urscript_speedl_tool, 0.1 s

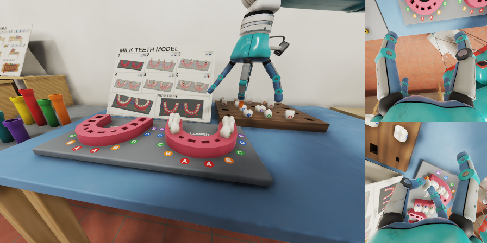R 153 59 315, -1 100 0, -50 0 -87, 8, tips 0 -11 123, 76 0 121, 0 11 122, -85 0 118. L -229 -117 139, 0 100 0, 88 0 48, 126, tips 0 73 123, 73 0 123, 0 -73 123, -73 0 123. Base. Head -29 23. Camera 974, 0 39 92, 100 0 0

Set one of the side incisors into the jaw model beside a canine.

speedl(in_tool([-0.110, 0.206, -0.003, 0.00, -0.05, 0.30]), a=5) # right
rq_move(255) # right
set_thumb([0.000, 0.000, 0.000]) # right
set_index([0.000, 0.000, 0.000]) # right
set_middle([0.000, 0.000, 0.000]) # right
set_ring([0.000, 0.000, 0.000]) # right
speedl(in_tool([0.000, 0.000, 0.000, 0.00, 0.00, 0.00]), a=5) # left
rq_move(0) # left
set_thumb([0.000, 0.000, 0.000]) # left
set_index([0.000, 0.000, 0.000]) # left
set_middle([0.000, 0.000, 0.000]) # left
set_ring([0.000, 0.000, 0.000]) # left
set_base([0.000, 0.000, 0.00])
set_head([0.00, 0.00])
